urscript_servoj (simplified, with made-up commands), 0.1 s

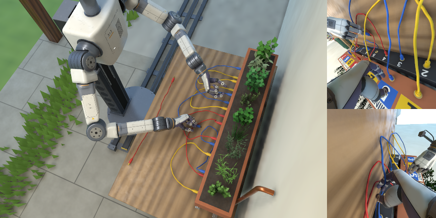R joints 17 44 -41 91 56 -18 -78, 594 -228 30, 78 -13 -61, 17 99 0, 13, tips 15 33 124, 24 62 126, 6 61 125, -10 41 66, -22 40 59. L joints 46 15 -60 81 16 -38 -79, 707 -18 168, 99 4 -16, 6 83 55, 27, tips 15 -26 124, 24 -68 125, 6 -68 125, -10 -40 66, -21 -39 59. Torso joints 780. Base. Camera 746 -736 1422, -23 37 -90, 94 32 -10
right: servoj([0.2934, 0.7612, -0.7187, 1.5891, 0.9853, -0.3100, -1.3656])
right: rq_move(219)
right: set_thumb([0.015, 0.033, 0.124])
right: set_index([0.024, 0.062, 0.126])
right: set_middle([0.006, 0.061, 0.125])
right: set_ring([-0.010, 0.041, 0.066])
right: set_little([-0.022, 0.040, 0.059])
left: servoj([0.7998, 0.2633, -1.0505, 1.4114, 0.2782, -0.6628, -1.3741])
left: rq_move(184)
left: set_thumb([0.015, -0.026, 0.124])
left: set_index([0.024, -0.068, 0.125])
left: set_middle([0.006, -0.068, 0.125])
left: set_ring([-0.010, -0.040, 0.066])
left: set_little([-0.021, -0.039, 0.059])
set_torso([0.780])
set_base([0.000, 0.000, 0.0000])

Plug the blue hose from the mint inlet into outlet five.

right: servoj([0.2976, 0.7700, -0.7327, 1.5804, 1.0067, -0.2935, -1.3790])
right: rq_move(221)
right: set_little([-0.022, 0.040, 0.060])
left: set_ring([-0.010, -0.041, 0.066])
set_base([0.000, 0.000, 0.0001])
